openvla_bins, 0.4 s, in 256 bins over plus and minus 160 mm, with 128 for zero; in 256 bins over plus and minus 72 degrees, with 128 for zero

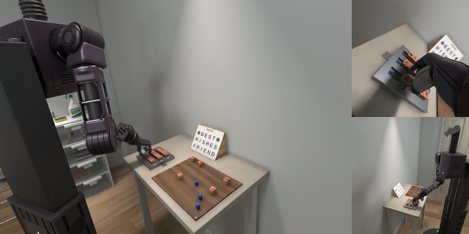R -160 200 945, 14 94 32, 80 -30 52, 17, tips 12 19 104, 12 60 106, 5 36 61, -8 33 53, -18 33 48. Base. Camera 491, -11 -95 -30

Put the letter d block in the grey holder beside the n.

160 115 99 126 126 129 53 128 128 128 128 128 128 128 128 129 128 128 129 128 128 129 128 128 128
